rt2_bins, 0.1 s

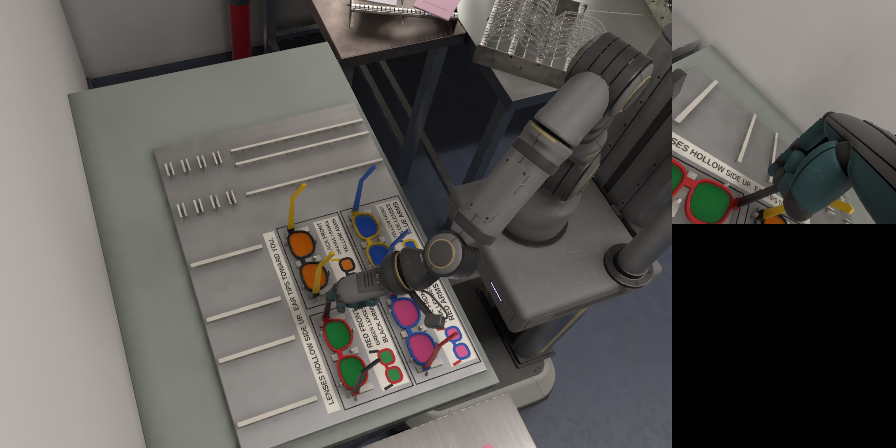R 477 91 136, 15 -13 -98, 95 -25 18, 0, tips 18 37 68, 15 40 105, 5 37 62. Base. Camera 715 460 1088, -25 -46 -85, -93 35 9

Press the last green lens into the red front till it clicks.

0 129 128 144 128 128 128 255 128 128 128 128 128 128 128 128 128 128 128 128
